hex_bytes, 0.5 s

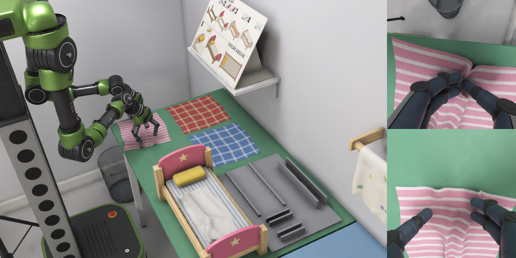R -316 1263 1608, 3 100 1, -91 3 -41, 57, tips 0 -38 145, 12 37 147, -12 36 146. L -384 1285 1766, -3 100 -1, 91 3 42, 0, tips 0 22 143, 12 6 144, -12 7 143. Base. Camera 1292, -5 61 79, 100 8 0

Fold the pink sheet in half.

7C992D7CE7668007EC4DC8007508008008B08008008AB800800800800800800800FFF800800800800800800800800800800800800
